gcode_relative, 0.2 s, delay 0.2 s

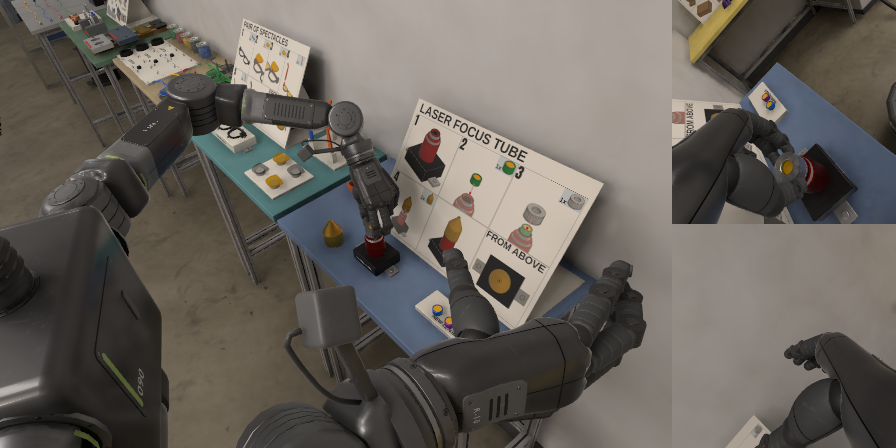R 469 -211 472, 59 79 -18, 80 -59 6, 96, tips 15 -12 123, 21 106 124, 4 106 125, -13 107 122, -28 104 102. L 478 284 98, 1 -1 -100, -14 99 -1, 24, tips 22 -29 124, 23 -70 125, 4 -66 125, -10 -42 57, -22 -42 51. Base. Camera 298 -415 756, 11 74 -66, 95 -27 -14

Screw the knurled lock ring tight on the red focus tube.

T2 G91 G1 X0.0 Y0.0 Z0.0 A0.0 B0.0 C0.0 S26.6
T2 M100 (thumb) 1.2 4.1 0.0
T2 M100 (index) 0.0 -3.1 0.0
T2 M100 (middle) -0.1 -3.1 0.2
